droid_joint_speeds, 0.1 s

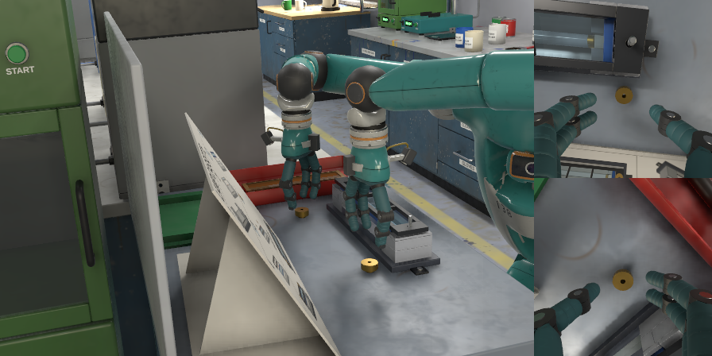R joints 79 92 -38 121 98 -95 -154, 436 -313 865, 0 1 -100, -90 -43 -1, 52, tips 0 -35 145, 12 34 147, -12 34 147. L joints 137 36 -91 87 -70 82 150, 494 -43 894, 0 1 -100, 30 95 1, 60, tips 0 39 146, 12 -38 147, -12 -38 146. Torso joints 351. Base. Camera 1182 711 1334, -52 -79 -32, -83 56 -6

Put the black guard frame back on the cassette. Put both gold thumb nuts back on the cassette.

[-0.01, 0.01, 0.00, 0.00, 0.00, 0.01, -0.01, 0.59, 0.000, 0.000, 0.000, 0.000, 0.000, 0.000, 0.000, 0.000, 0.000, -0.10, -0.05, -0.07, 0.01, -0.11, -0.12, 0.09, 0.52, 0.000, 0.000, 0.000, 0.000, 0.000, 0.000, 0.000, 0.000, 0.000, 0.000, 0.000, 0.000, 0.00]
